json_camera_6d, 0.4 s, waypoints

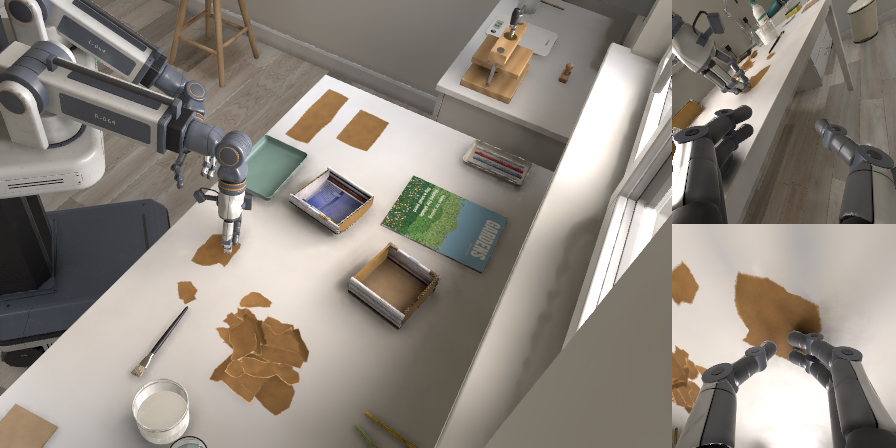R -248 44 1419, -14 82 56, 2 -56 83, 12, tips 0 -17 146, 12 12 145, -12 12 145. L -362 -118 1552, 10 92 -37, -87 27 42, 70, tips 0 44 146, 12 -43 147, -12 -43 147. Camera 1881, 12 -65 -75
{"right": {"position": [-0.248, 0.044, 1.419], "rotation": [-0.991, -0.122, -0.062, 0.017, -0.559, 0.829], "gripper": 0.012, "thumb": [0.000, -0.017, 0.146], "index": [0.012, 0.012, 0.145], "middle": [-0.012, 0.012, 0.145]}, "left": {"position": [-0.362, -0.118, 1.552], "rotation": [-0.491, -0.277, -0.826, -0.865, 0.268, 0.424], "gripper": 0.070, "thumb": [0.000, 0.044, 0.146], "index": [0.012, -0.043, 0.147], "middle": [-0.012, -0.043, 0.147]}}

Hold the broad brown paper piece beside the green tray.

{"right": {"position": [-0.261, 0.028, 1.436], "rotation": [-0.929, -0.345, 0.135, 0.301, -0.491, 0.817], "gripper": 0.022, "thumb": [0.000, -0.018, 0.146], "index": [0.012, 0.022, 0.148], "middle": [-0.012, 0.022, 0.149]}, "left": {"position": [-0.362, -0.118, 1.552], "rotation": [-0.490, -0.277, -0.826, -0.865, 0.268, 0.424], "gripper": 0.071, "thumb": [0.000, 0.045, 0.146], "index": [0.012, -0.043, 0.147], "middle": [-0.012, -0.043, 0.147]}}
